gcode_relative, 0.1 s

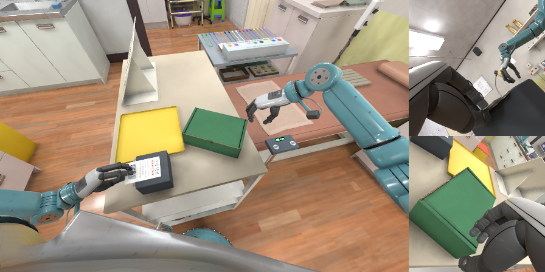R 559 -106 135, 7 0 -100, 12 99 1, 34, tips 15 23 124, 21 71 126, 4 71 125. L 282 300 80, 61 -63 -49, -34 35 -87, 0, tips 15 -37 124, 21 -52 125, 4 -53 126. Base. Head 12 54. Camera 147 15 553, 57 12 -81, 21 -98 0

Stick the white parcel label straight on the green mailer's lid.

T1 G91 G1 X0.0 Y0.0 Z0.0 A0.0 B0.0 C0.0 S33.8
T2 G91 G1 X0.0 Y0.0 Z0.0 A0.0 B0.0 C0.0 S0.0
